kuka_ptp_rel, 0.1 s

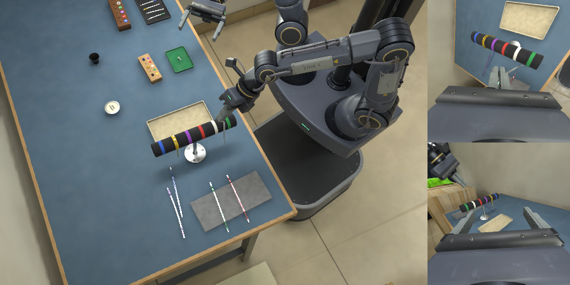R joints 45 4 -22 127 76 86 29, 353 -351 233, 84 54 -7, 54 -84 4, 110. L joints -64 28 -32 94 -17 42 132, 494 -35 250, 52 -15 -84, -85 -3 -52, 3. Torso joints 413. Camera 943 488 1402, -29 -36 -89, -80 60 2

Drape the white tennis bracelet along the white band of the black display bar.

L: PTP_REL {A1 -0.03, A2 0.57, A3 0.17, A4 -0.70, A5 0.20, A6 0.25, A7 0.16}
L: GRIP(5.8)
